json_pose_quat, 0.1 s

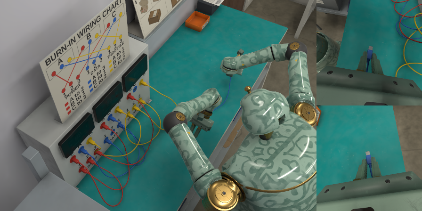R 574 -455 76, 25 -62 -74, -92 -38 0, 14. L 437 21 67, -9 66 -74, 99 13 0, 14. Base. Camera -68 706 1369, 45 -43 -78, -69 -72 0
{"right": {"position": [0.574, -0.455, 0.076], "rotation": [0.201, 0.777, -0.518, 0.296], "gripper": 0.014}, "left": {"position": [0.437, 0.021, 0.067], "rotation": [0.270, -0.615, -0.703, -0.234], "gripper": 0.014}, "base": [0.000, 0.000, 0.000]}

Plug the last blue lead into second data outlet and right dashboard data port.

{"right": {"position": [0.580, -0.416, 0.117], "rotation": [0.179, 0.813, -0.460, 0.310], "gripper": 0.000}, "left": {"position": [0.448, 0.035, 0.105], "rotation": [0.252, -0.662, -0.657, -0.257], "gripper": 0.000}}
